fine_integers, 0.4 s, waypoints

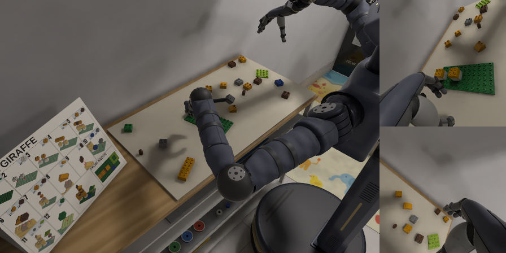R 494 -134 298, 0 0 -100, 100 0 0, 96, tips 15 -12 123, 21 106 124, 4 106 125, -13 107 122, -28 104 102. L 488 309 101, 0 1 -100, -78 63 1, 44, tips 15 -17 124, 24 -76 125, 6 -76 125, -10 -40 64, -22 -40 58. Camera -72 937 889, 50 -51 -70, -71 -70 0
49372,-13422,29777,-22201,-22203,3,9600,1492,-1201,12307,2112,10563,12425,394,10631,12533,-1256,10666,12163,-2815,10435,10224,48792,30882,10116,-13569,28328,92,4428,1463,-1679,12402,2354,-7587,12530,638,-7627,12491,-976,-4046,6428,-2170,-3968,5803

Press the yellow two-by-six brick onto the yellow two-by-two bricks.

49351,-13446,29795,-22217,-22202,-8,9600,1492,-1200,12307,2112,10562,12425,393,10631,12533,-1256,10666,12164,-2815,10434,10224,44409,39004,9840,-21145,23210,70,4435,1480,-1666,12403,2351,-7593,12527,635,-7633,12487,-976,-4037,6490,-2134,-3939,5892
